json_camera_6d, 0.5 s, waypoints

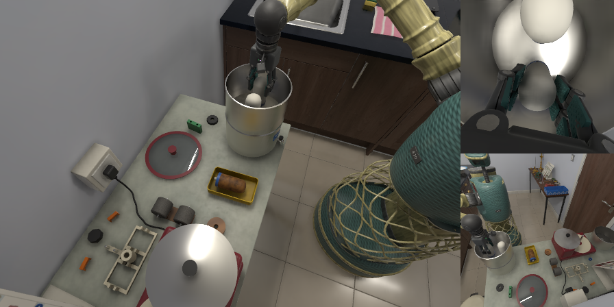R 107 -238 817, 0 54 84, -85 -44 28, 50. Camera 805, 0 -53 -85
{"arm": {"position": [0.107, -0.238, 0.817], "rotation": [-0.522, 0.720, -0.457, -0.853, -0.441, 0.280], "gripper": 0.050}}

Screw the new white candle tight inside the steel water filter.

{"arm": {"position": [0.107, -0.237, 0.817], "rotation": [-0.998, -0.053, 0.026, 0.058, -0.844, 0.534], "gripper": 0.044}}
